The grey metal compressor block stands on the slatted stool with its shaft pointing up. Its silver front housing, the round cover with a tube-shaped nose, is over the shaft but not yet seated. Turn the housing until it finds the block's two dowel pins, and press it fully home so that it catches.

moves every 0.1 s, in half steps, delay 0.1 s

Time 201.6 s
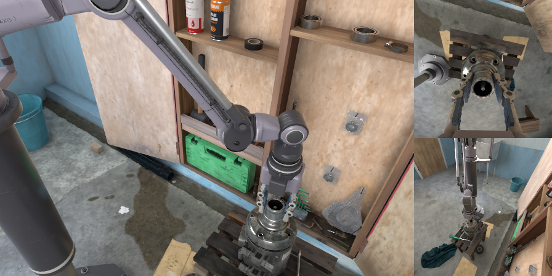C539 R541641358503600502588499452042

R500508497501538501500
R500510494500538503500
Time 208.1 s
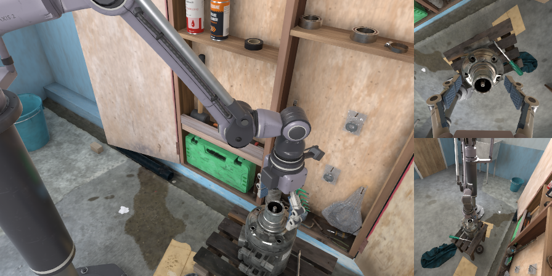C539 R541636357503600501547500412097

R499432499500500480500
R494438500498500473500
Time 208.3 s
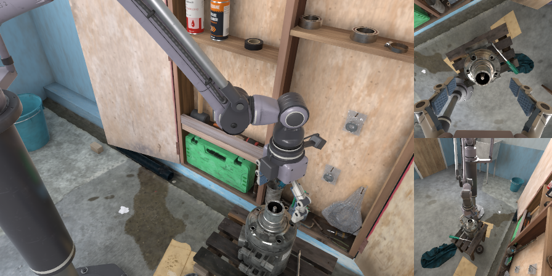C539 R541628357510599501547496412105

R489442500497500469500
R484444501498500467500
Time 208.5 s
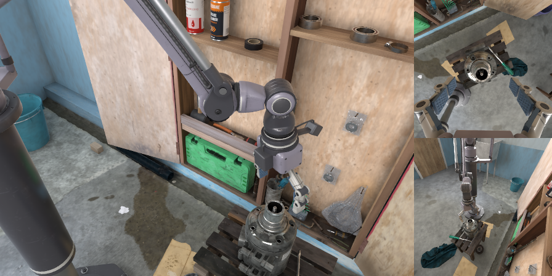C539 R539620357525597500546488412105

R479444502498500467500
R475444500498500467500
